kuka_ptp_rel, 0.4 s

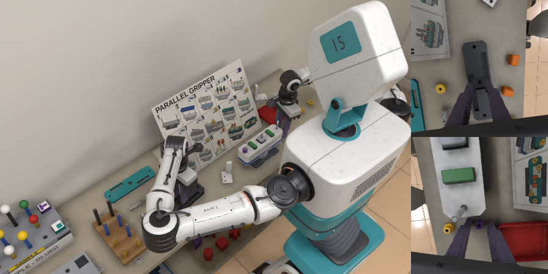R joints 88 44 -99 115 -95 81 -9, 399 -167 869, -1 0 -100, 98 -18 -1, 34. L joints 107 77 -113 122 90 -82 -36, 365 344 904, 0 0 -100, -98 -18 0, 30. Torso joints 360. Base. Camera -320 747 2070, 54 -40 -74, -60 -80 0

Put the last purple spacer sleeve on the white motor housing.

R: PTP_REL {A1 -0.34, A2 -0.17, A3 -0.18, A4 -0.17, A5 -0.37, A6 -0.28, A7 0.06}
R: GRIP(0.0)
